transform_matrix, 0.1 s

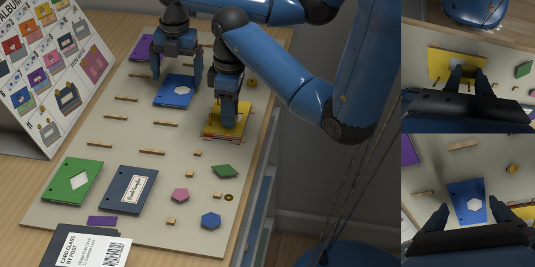R 546 -117 50, 0 0 -100, -100 -3 0, 94. L 386 11 50, 0 1 -100, -6 100 1, 33. Base. Camera 105 1167 918, 23 -76 -61, -96 -27 -2
right matrix: 0.033 -0.999 -0.003 0.546 -0.999 -0.033 0.002 -0.117 -0.003 0.003 -1.000 0.050; gripper: 0.094
left matrix: -0.998 -0.061 0.001 0.386 -0.061 0.998 0.012 0.011 -0.001 0.012 -1.000 0.050; gripper: 0.033
base: 0.000 0.000 0.000

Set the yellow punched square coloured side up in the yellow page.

right matrix: 0.033 -0.999 0.002 0.545 -0.999 -0.033 0.001 -0.116 -0.001 -0.002 -1.000 0.050
left matrix: -0.999 -0.038 0.001 0.383 -0.038 0.999 -0.003 -0.015 -0.001 -0.003 -1.000 0.050; gripper: 0.030
